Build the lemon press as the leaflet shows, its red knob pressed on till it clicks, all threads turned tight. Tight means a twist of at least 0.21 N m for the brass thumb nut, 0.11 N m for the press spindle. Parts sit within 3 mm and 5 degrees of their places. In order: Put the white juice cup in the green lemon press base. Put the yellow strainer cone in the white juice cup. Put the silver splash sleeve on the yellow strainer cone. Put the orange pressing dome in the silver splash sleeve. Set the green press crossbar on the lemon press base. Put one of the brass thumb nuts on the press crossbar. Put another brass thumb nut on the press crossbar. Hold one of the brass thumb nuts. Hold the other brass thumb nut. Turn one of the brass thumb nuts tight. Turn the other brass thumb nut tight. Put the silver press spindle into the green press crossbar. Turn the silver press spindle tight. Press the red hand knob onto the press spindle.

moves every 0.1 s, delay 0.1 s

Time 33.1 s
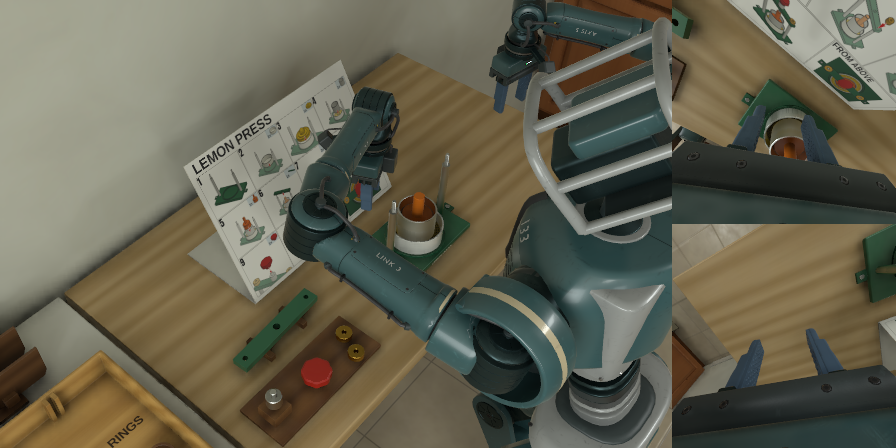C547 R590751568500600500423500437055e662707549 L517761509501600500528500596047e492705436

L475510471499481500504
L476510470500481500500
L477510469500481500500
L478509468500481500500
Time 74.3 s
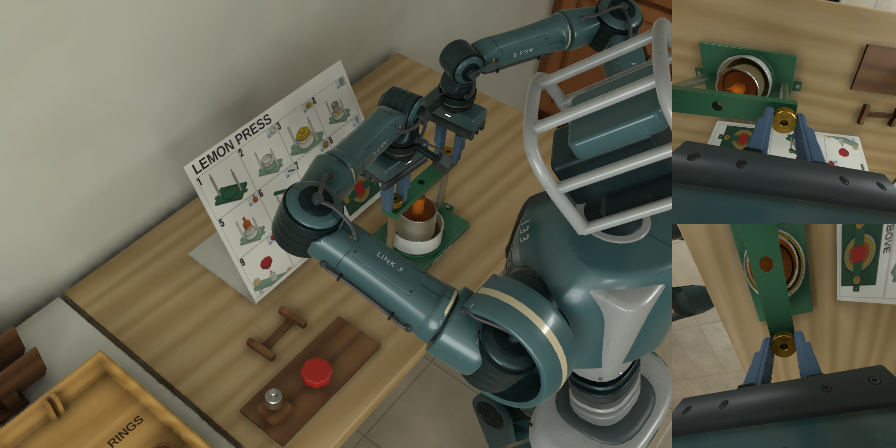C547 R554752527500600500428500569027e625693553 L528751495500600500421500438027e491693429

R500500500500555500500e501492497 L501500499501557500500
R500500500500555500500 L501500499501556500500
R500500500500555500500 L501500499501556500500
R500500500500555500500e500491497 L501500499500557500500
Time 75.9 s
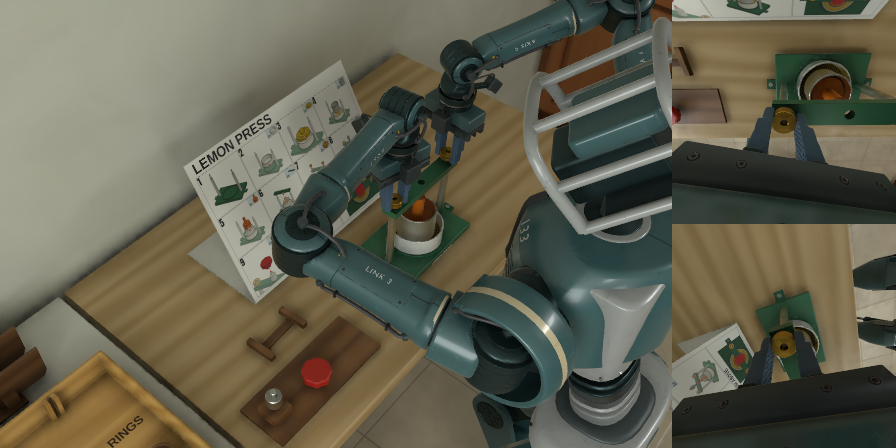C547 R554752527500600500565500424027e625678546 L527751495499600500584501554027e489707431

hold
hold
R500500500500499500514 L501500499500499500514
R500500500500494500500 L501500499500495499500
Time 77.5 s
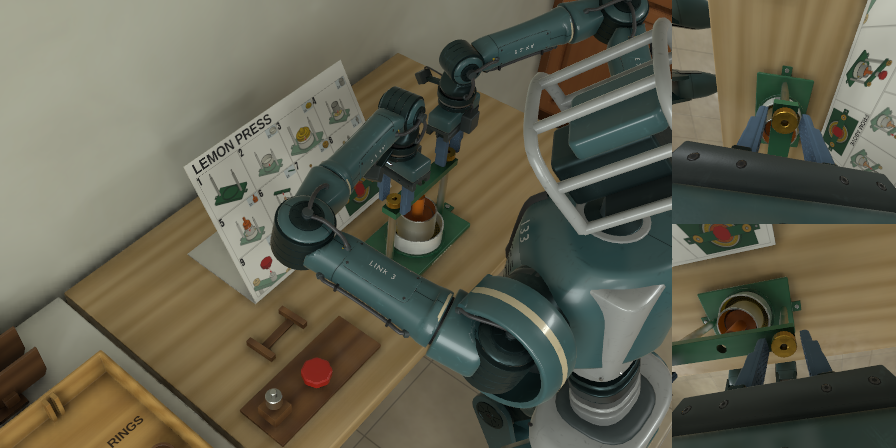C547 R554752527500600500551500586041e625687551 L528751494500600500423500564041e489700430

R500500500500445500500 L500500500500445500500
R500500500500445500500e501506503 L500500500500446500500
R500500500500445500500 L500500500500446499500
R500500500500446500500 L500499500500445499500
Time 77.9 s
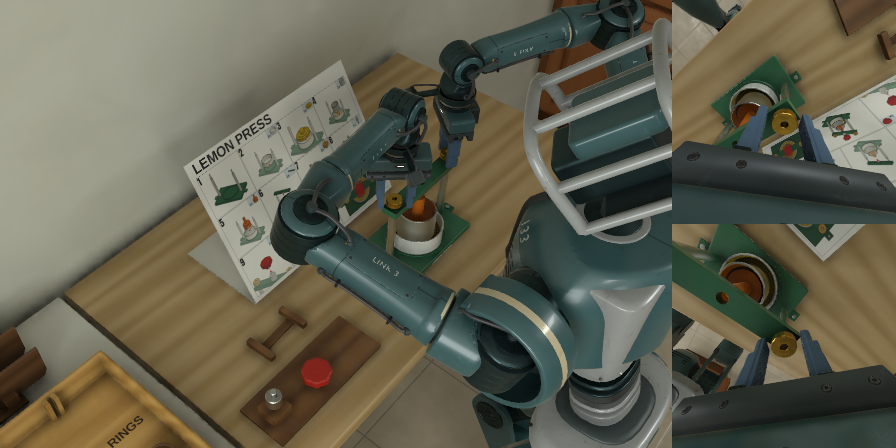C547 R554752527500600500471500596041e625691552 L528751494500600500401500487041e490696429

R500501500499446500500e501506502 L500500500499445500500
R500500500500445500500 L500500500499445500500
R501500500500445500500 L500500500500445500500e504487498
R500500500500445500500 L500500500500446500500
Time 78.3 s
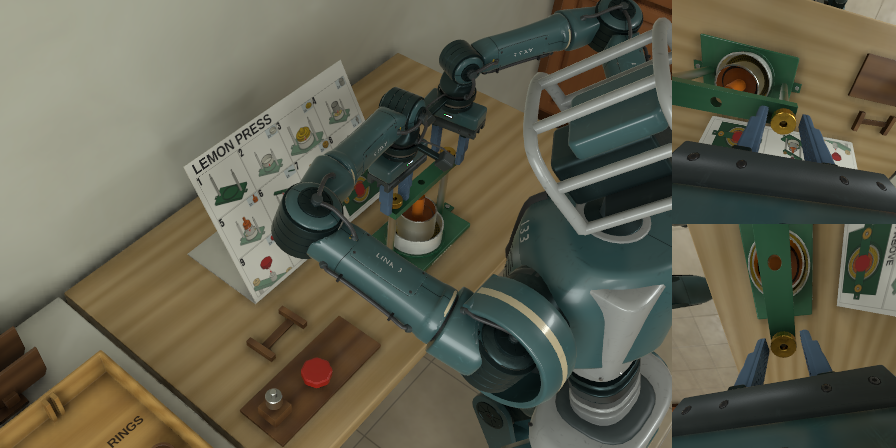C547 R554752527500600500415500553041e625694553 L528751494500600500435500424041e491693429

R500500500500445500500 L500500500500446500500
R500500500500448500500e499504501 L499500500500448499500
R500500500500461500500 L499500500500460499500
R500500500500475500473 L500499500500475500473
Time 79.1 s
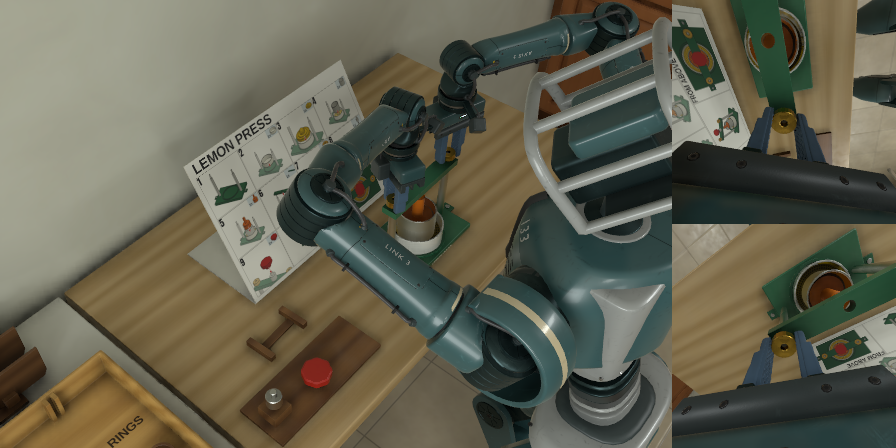C547 R554752527500600500417500444028e625697554 L528751495500600500543500410028e494686428

R500499500500554499500 L500500499501554500500
R500499500500556500500 L500500499501556500500
R500499500500555500500e501493498 L500500499501556500500
R500499500500555500500 L500500499501556500500
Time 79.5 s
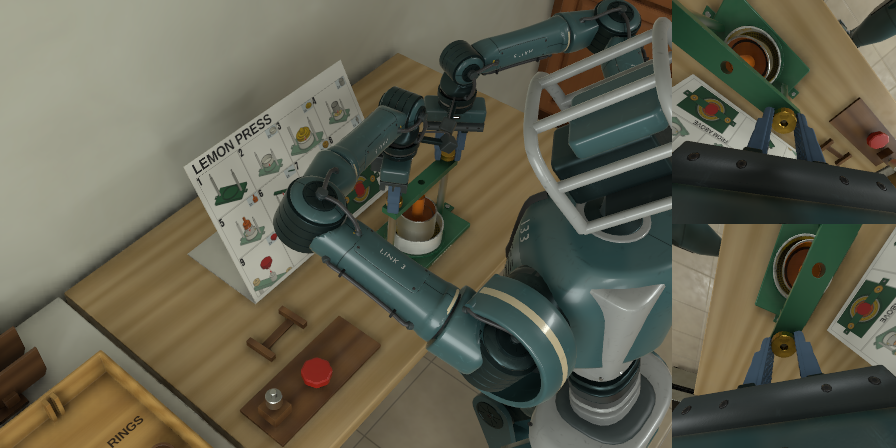C547 R554752527500600500401500515027e625695553 L528751495500600500471500404027e492691429

R500499500500555500500 L500500499501556500500
R500499500500556500500e500492497 L500500499501557500500
R500499500500556500500 L501500499501557500500
R500499500500555500500 L501500499501556500500
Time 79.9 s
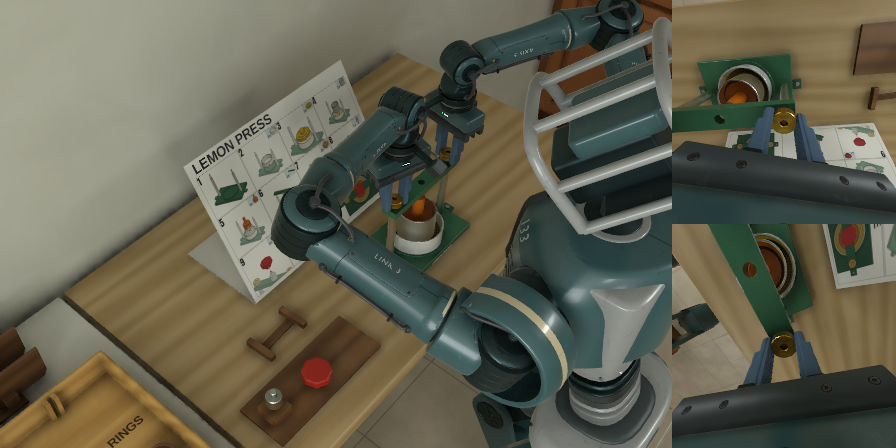C547 R554752527500600500444500583027e625692553 L528751495500600499410500457027e490695429

R500499500500555500500e500492497 L501500499501556500500
R500499500500555500500 L501500499501556500500
R500499500500555500500 L501500499501556500500e498505499
R500499500500555500500 L501500499501557500500
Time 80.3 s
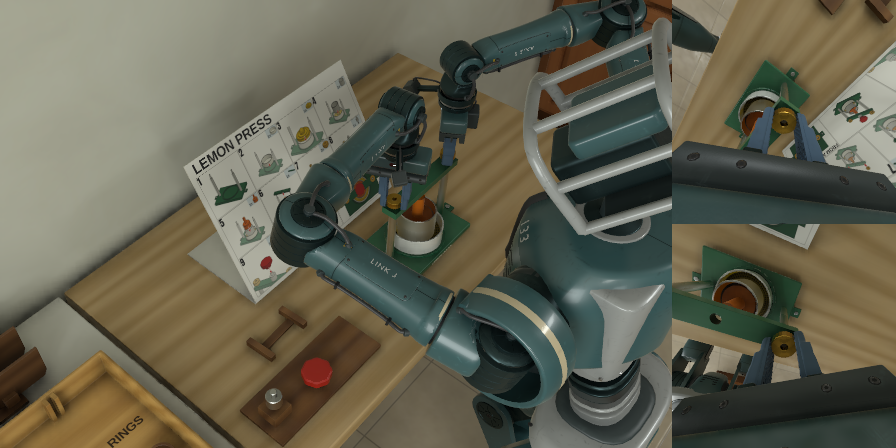C547 R554752527500600500523500597027e626689551 L527751495500600500407500537027e489699430

R500499500500556500500e500490496 L501500499501557500500
R500499500500556500500 L501500499500556500500
R500499500500555500500 L501500499500556500500
R500499500500555500500e500490495 L501500499501557500500
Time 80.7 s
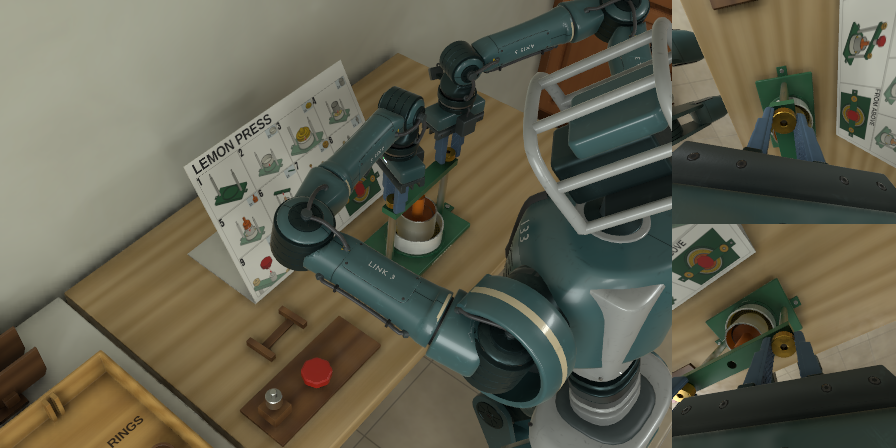C547 R554752527500600500588500548027e625685550 L527751495500600499464500593027e489702430

R500499500500555500500 L501500499501557500500
R500499500500555500500 L501500499501556500500
R500499500500555500500e500488494 L501500499501556500500
R500499500500553500500 L501500499501554500500
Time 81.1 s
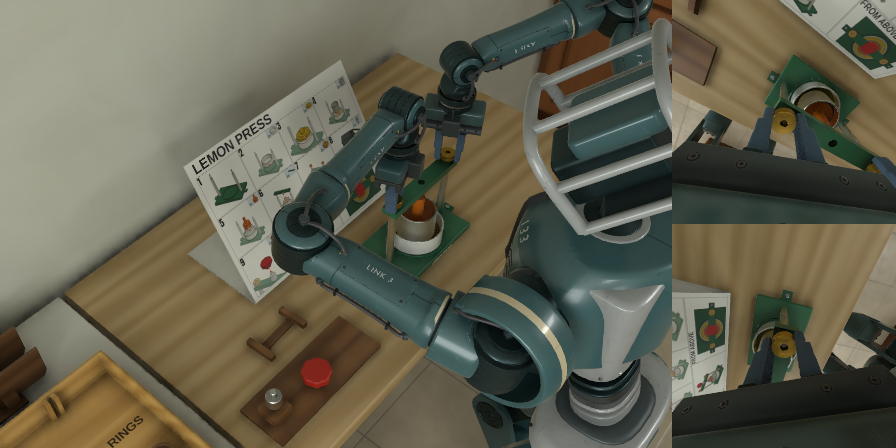C547 R554752527500600500595500468027e625681548 L527751495500600499545501589027e489705431

R500499500500540500500 L501500499500541500500
R500499500500525500500 L501500498500526500500
R500499500500512500500 L501500498500513500500
L501500498500505500500
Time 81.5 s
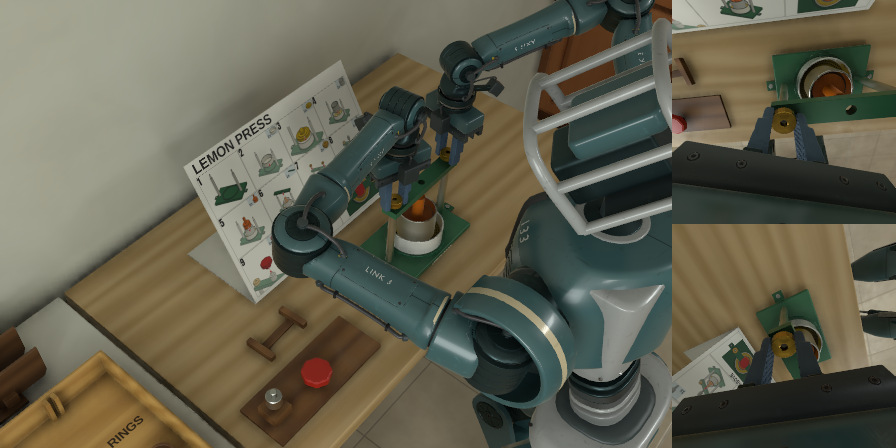C547 R554752527500600500560500420027e625678546 L527751495499600500588501548027e489707431

hold
hold
R500499500500499500514 L501500498500500500514
R500499500500494500500 L501500498500495500500
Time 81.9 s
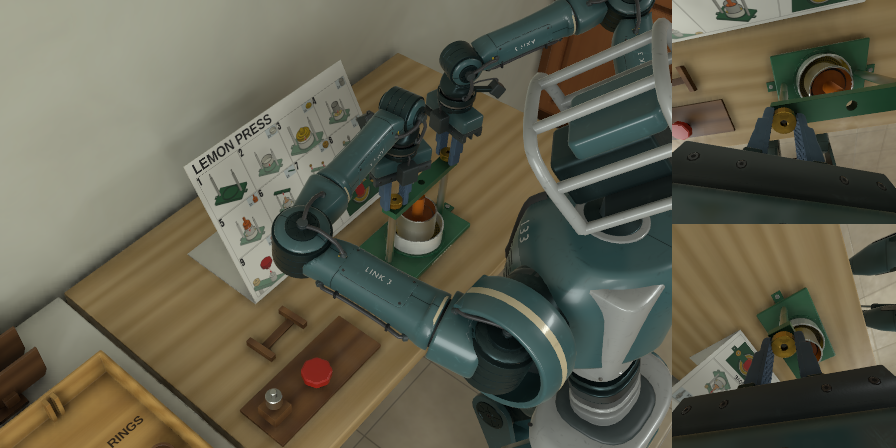C547 R554752527500600500557500418027e625678546 L527751495499600500589501545027e489707431

R500499500500475500500 L501500499500476500500
R501501500500456500500 L500500500500457500500
R500501500500447500500e501509505 L500500501500448499500e500493498
R500500500500445500500 L500500500500445499500
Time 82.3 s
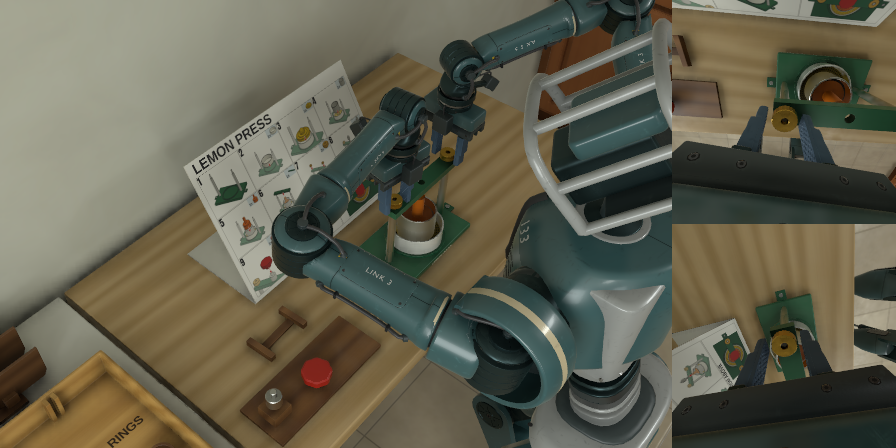C547 R554752527500600500582500443041e625680547 L528751494500600500569501572041e489706431

R500500500500445500500 L500500500500445500500
R500500500500446500500 L500500500500445500500
R500500500500446500500e500507504 L500500500499445500500
R500500500500445500500 L500500500499445500500
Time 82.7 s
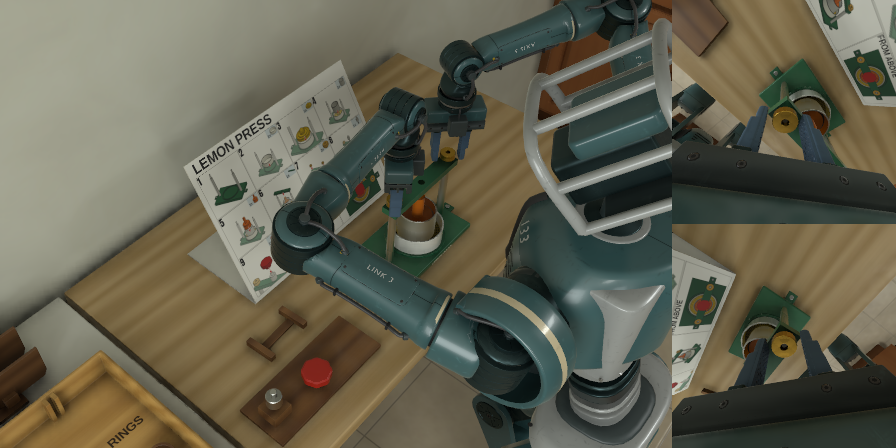C547 R554752527500600500599500511041e625685549 L528751494500600500504500600041e489704430

R500500500500445500500 L500500500500446500500
R500501500500445500500 L500500500500446500500
R500500500500445500500e501506502 L500500500500445499500e501490498
R500500500500446500500 L500500500500445499500
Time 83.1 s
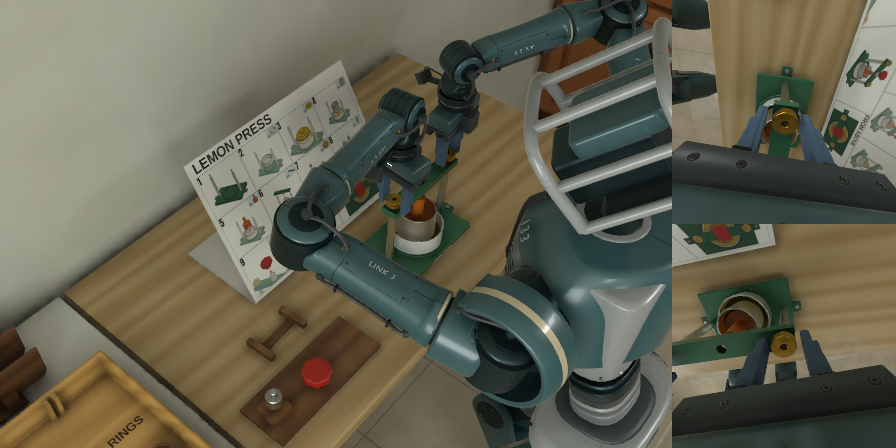C547 R554752527500600500551500586041e625688551 L528751494500600500423500563041e489701430

R501500500500446500500 L500499500500445500500
R500500500500445500500 L500499500500445500500
R500500500500445500500e500505502 L500500500500446500500
R500500500500446500500 L499500500499446500500
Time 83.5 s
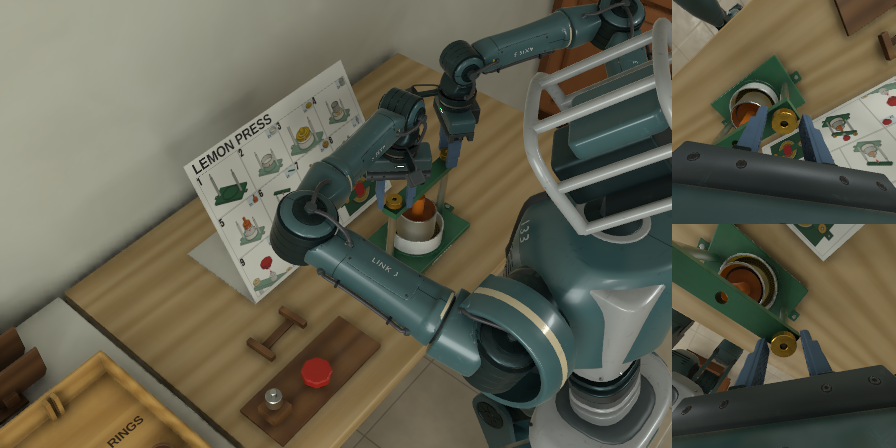C547 R554752527500600500471500596041e625692552 L528751494500600501401500486041e490697429

R500500500500446500500 L500500500499445500500
R500500500500445500500e500506502 L500500501500445499500
R500500500500445500500 L500500500500446500500
R500500499500445500500 L500500500500446500500e505487499
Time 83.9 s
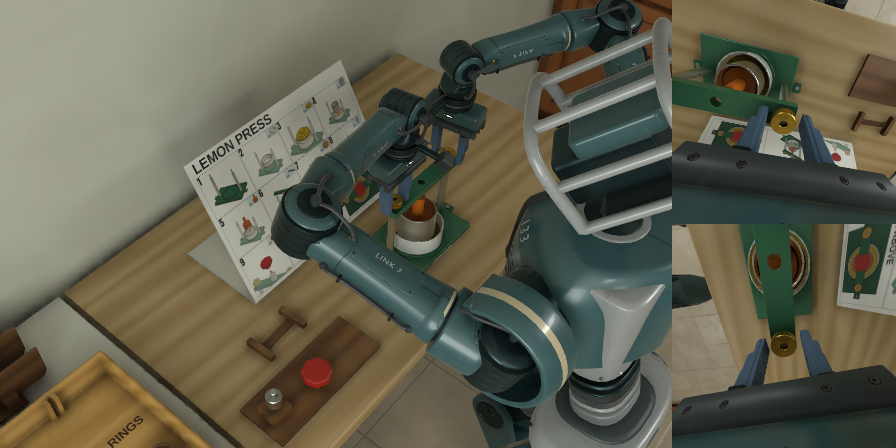C547 R554752527500600500410500544041e625694553 L528751495500600500443500418041e491693429

R500500500500445500500 L500500500500445500500
R500500500500448499500e499503501 L500499500500447499500
R500500500500461500500 L500500500500461499500
R500501500500475500473 L500500500499475500473
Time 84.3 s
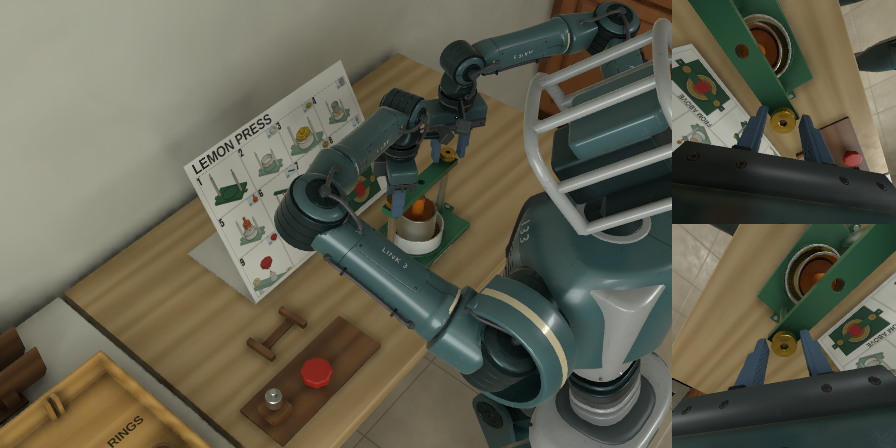C547 R554752527500600500406500465041e625697554 L528751494500600501520501402041e493688428

R500501500500487500500 L500500500499487500500
R500500500500497500500 L500500500500498500500
R500499500500516500500 L500500499500520500500
R500499500500534500500 L500500499500540500500
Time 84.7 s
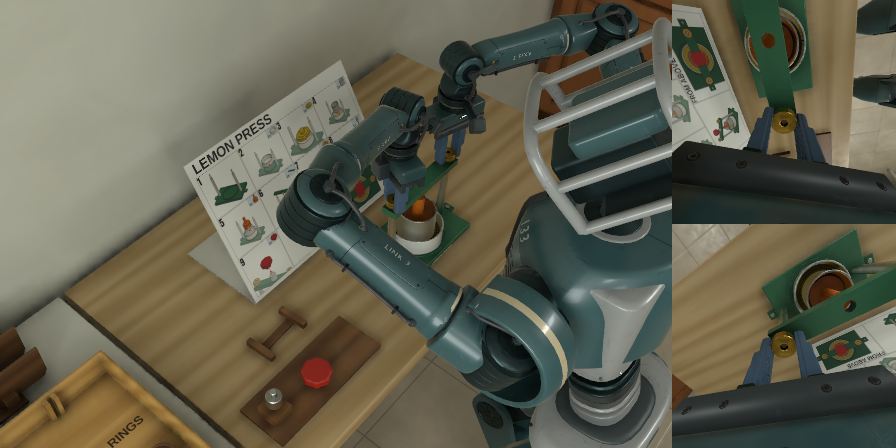C547 R554752527500600500417500444027e625698554 L528751495500600500542500409027e493687428

R500499500500542500500e500493498 L500500499501550500500
R500499500500543500500 L500500499501552500500
R500499500500542500500 L500500499501552500500
R500499500500542500500 L500500499501551500500
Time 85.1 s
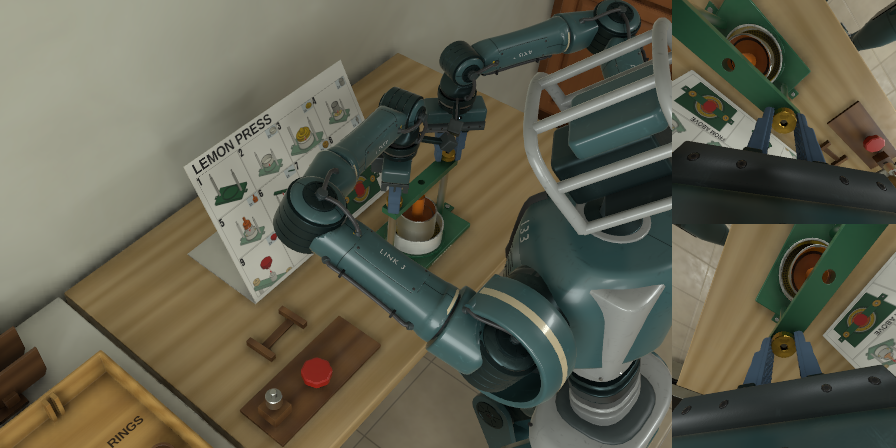C547 R554752527500600500400500498027e625696554 L528751495500600500477500403027e492691429

R500499500500543500500e500493498 L500500499501551500500
R500499500500543500500 L500500499501552500500
R500499500500542500500 L500500499501552500500
R500499500500542500500 L501500499501551500500
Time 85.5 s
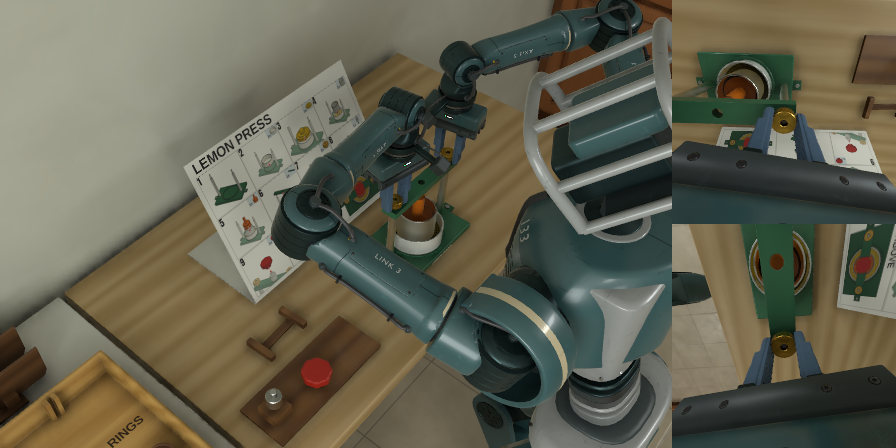C547 R554752527500600500414500551027e625693553 L528751495500600499421500438027e490695429

R500499500500543500500e500492497 L501501499501552500500
R500499500500543500500 L501501499501552500500
R500499500500542500500 L501501499501552500500
R500499500500542500500 L501501499501552499500e498505499
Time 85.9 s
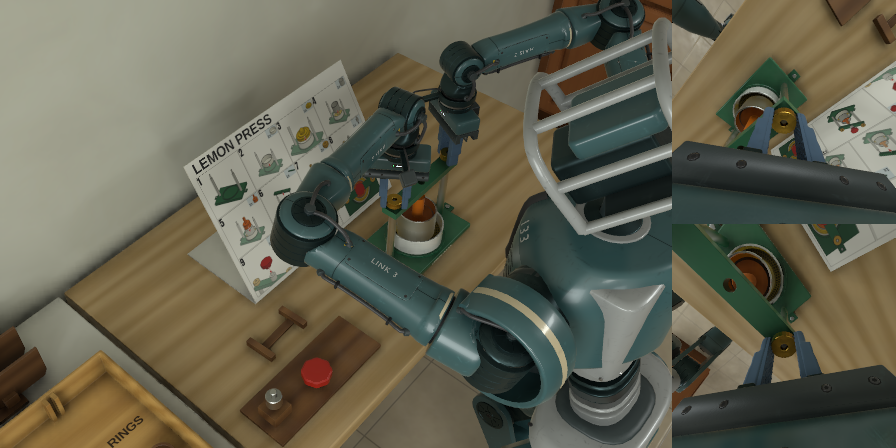C547 R554752527500600500469500595027e625691552 L527751495500600500402500519027e490699430

R500499500500543500500 L501501499501552499500
R500499500500543500500 L501501499501552500500
R500499500500542500500e500493497 L501501499500552500500
R500499500500542500500 L501501499500552500500
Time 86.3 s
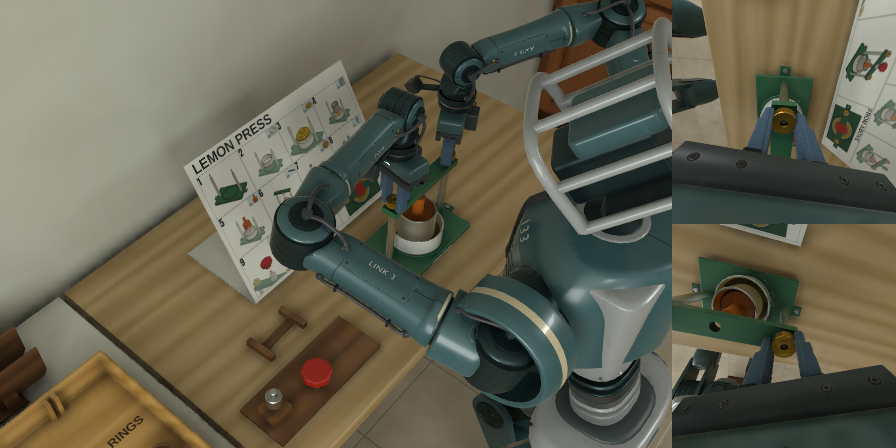C547 R554752527500600500532500595027e625689551 L527751495500600500443500582027e489701430

R500499500500543500500 L501501499501551500500
R500499500500543500500e500492497 L502501499501551500500
R500499500500542500500 L502501499501552500500
R500499500500540500500 L502501499500550500500
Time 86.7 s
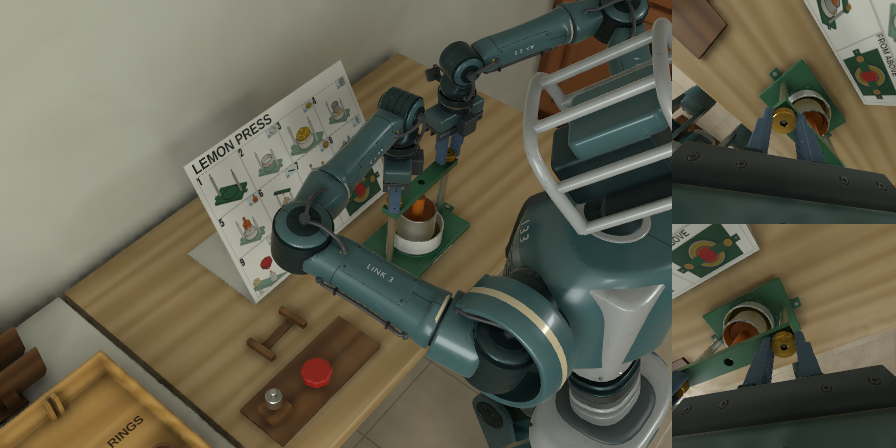C547 R554752527500600500583500556027e625686550 L527751495500600499516501599027e489704431

R500499500500533500500 L502501499500539500500
R500499500500524500500 L501501498500526500500
R500499500500517500500 L501501498500517500500
R500499500500513500500 L501501498500512500500
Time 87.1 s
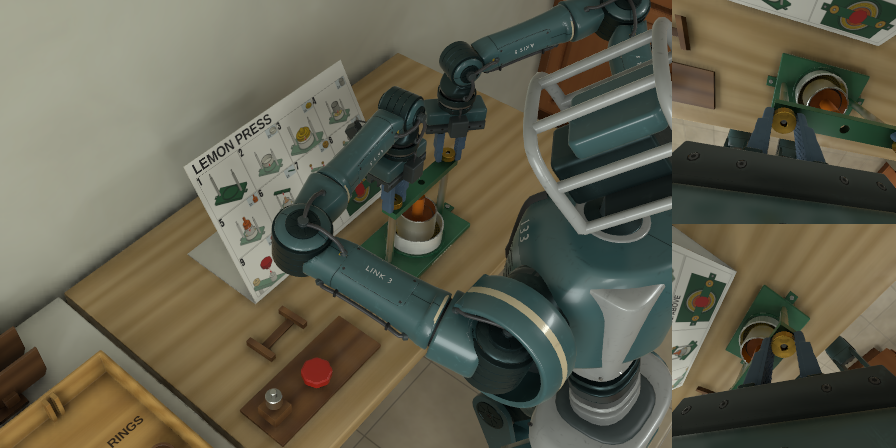C547 R554753527500600500599500512027e625684549 L527751495500600499567501575027e489706431

R500499500500508500500 L501501498500507500500
hold
hold
L501501498500508500500
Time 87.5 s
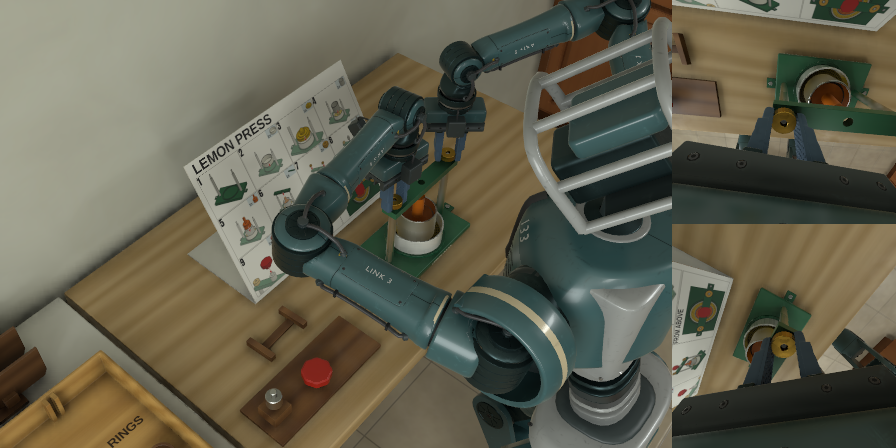C547 R554753527500600500600500502027e625684549 L527751495500600499574501567027e489706431

L501501498500514500500
L501501498500516500500
L501501498500515500500
L501501498500510500500
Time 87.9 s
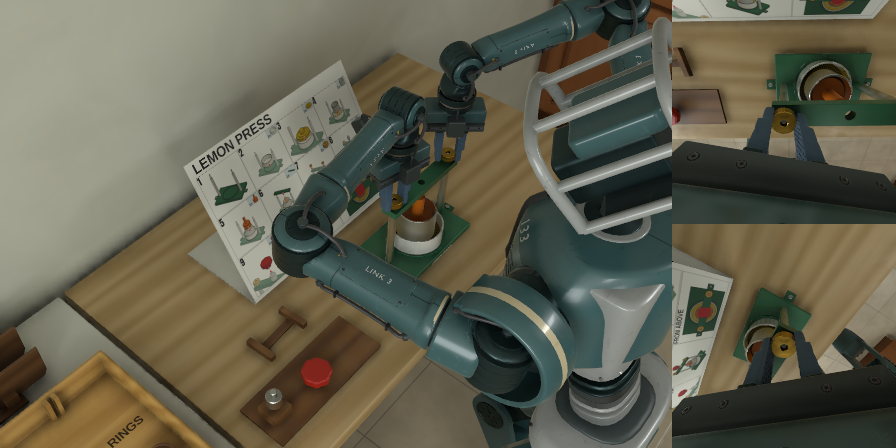C547 R554753527500600500600500502027e625684549 L527751495500600499583501556027e489707431

hold
hold
hold
hold
R500499500500502500515 L501501498500503500515
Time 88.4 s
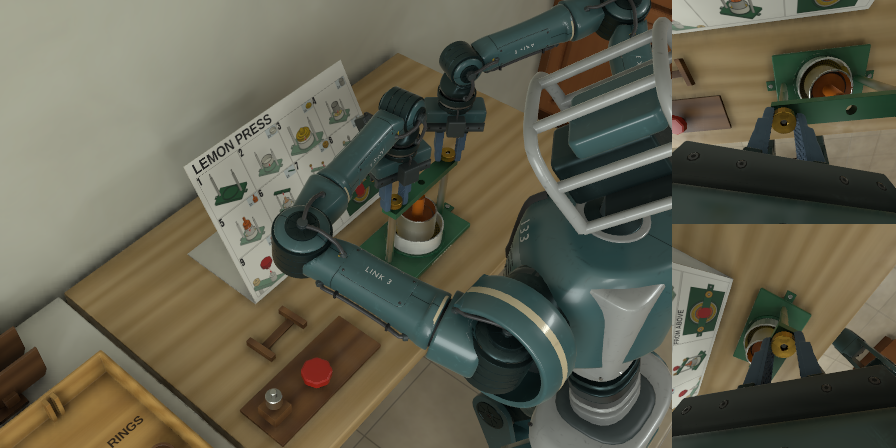C547 R554753527500600500600500502027e625684549 L527751495499600500586501551027e489707431

hold
hold
L500499501
hold
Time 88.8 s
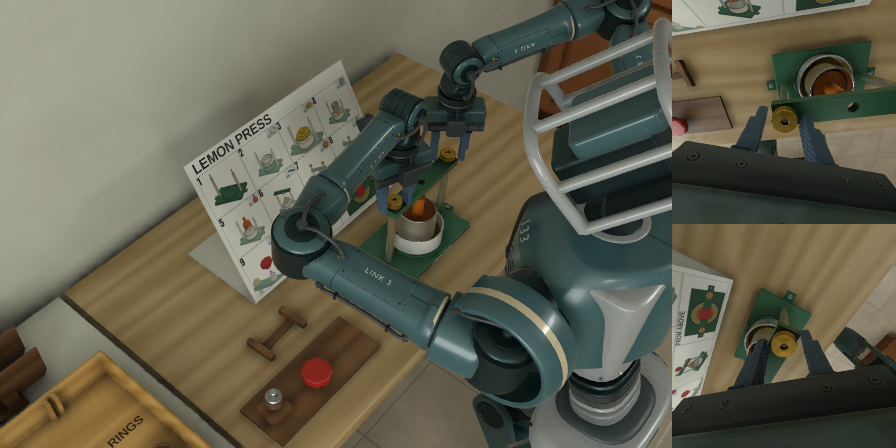C547 R554752527500600500600500500042e625684549 L528751494499600500587501549042e488707431

R500500500
R500497500e501496498 L500497500
R500493500e501494497 L500493500
R500489500 L500489500
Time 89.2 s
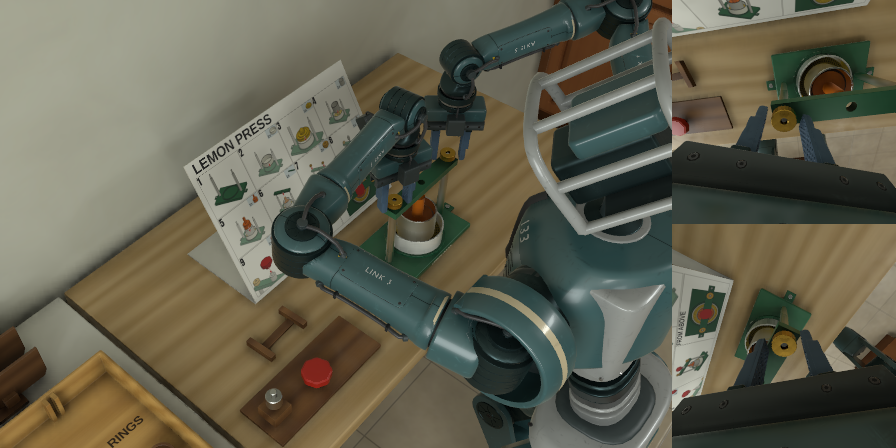C547 R554751527500600500600500500042e625683549 L528750495500600500588501548042e489707431

R500485500 L500485500
R501482504 L497484496500497499500
R503480512 L492486488500493499500
R506479522 L486491478500488500500
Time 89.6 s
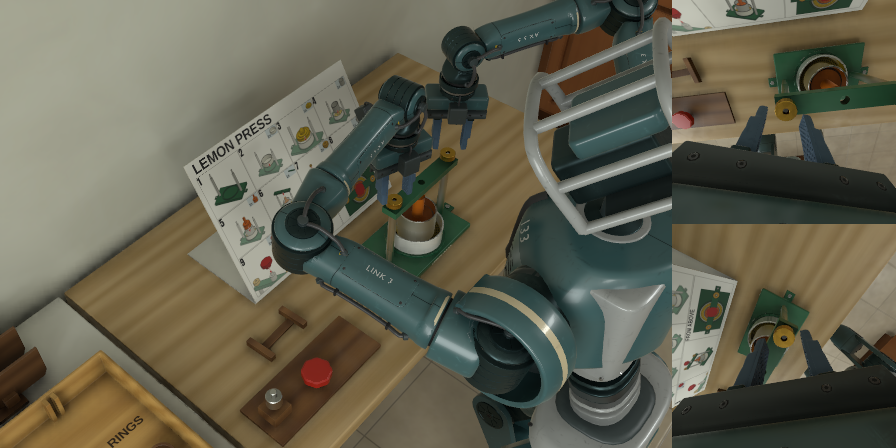C547 R555744529500600500600500500042e627681548 L527744493500600500586500551042e489704431

R509480532 L481496469500484500500
R510483539 L478499465499482500500
R511487542 L477501464499481500500e487499461
R511492541 L476502464500481500503e488501457
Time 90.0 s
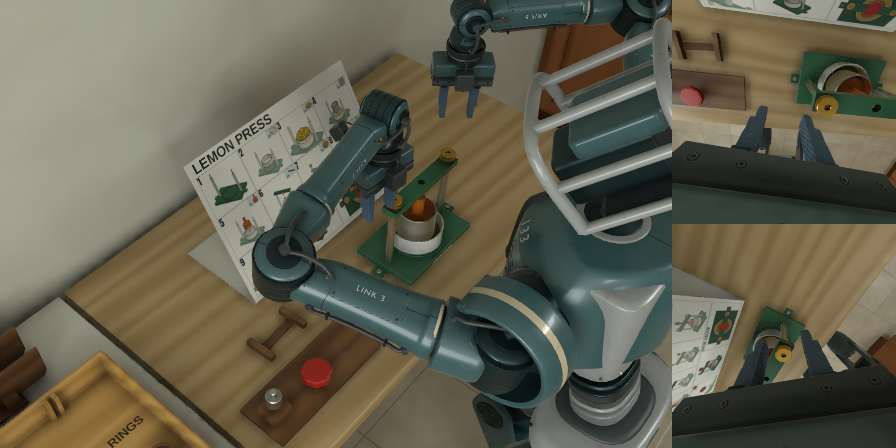C547 R558736543500600500600500500042e633682548 L518742480500600500571500570042e483704418

R510497538 L476502464500482500500e491501457
R507504529 L477504464499482500500
R504511517 L478506464499481500500
R502512508 L478510464499481500500
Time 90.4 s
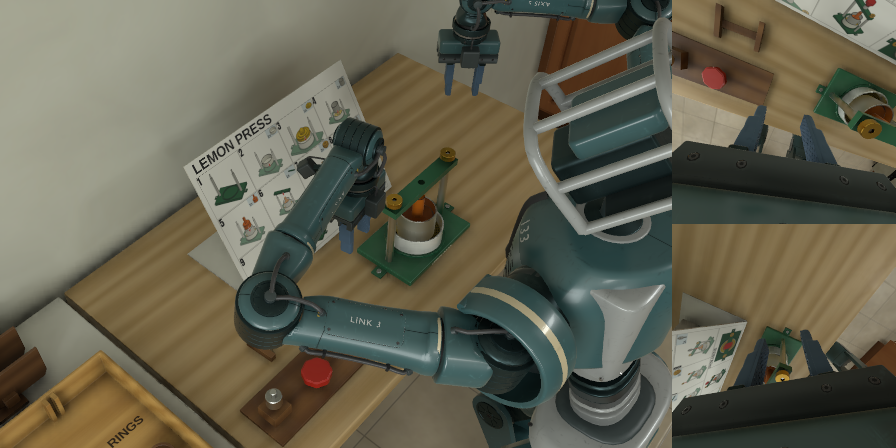C547 R562736558500600499600500500042e637685550 L508744464500600500549500587045e479704399

L478512464500482500500
L479514465500482500503
L479514465499482500500
L479514465499482500500
